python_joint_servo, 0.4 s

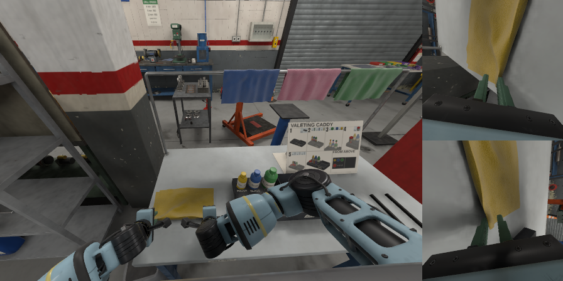R joints 73 12 -115 107 -162 85 24, 378 -12 832, 64 0 -77, 77 1 64, 21. L joints 16 43 -50 123 -3 -73 153, 379 219 836, 65 3 -76, -76 0 -65, 20. Torso joints 516. Base. Camera 100 -5 1454, 79 -4 -62, -5 -100 0
right.servo_j([1.275, 0.203, -2.012, 1.864, -2.826, 1.491, 0.416])
right.gripper.move(0.021)
left.servo_j([0.284, 0.752, -0.866, 2.152, -0.044, -1.280, 2.663])
left.gripper.move(0.020)
torso.move(0.516)
base.move(0.000, 0.000, 0.000)

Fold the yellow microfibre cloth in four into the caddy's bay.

right.servo_j([1.334, 0.204, -1.985, 1.894, -2.667, 1.498, 0.287])
right.gripper.move(0.023)
left.servo_j([0.314, 0.715, -0.871, 2.217, 0.018, -1.474, 2.537])
left.gripper.move(0.023)
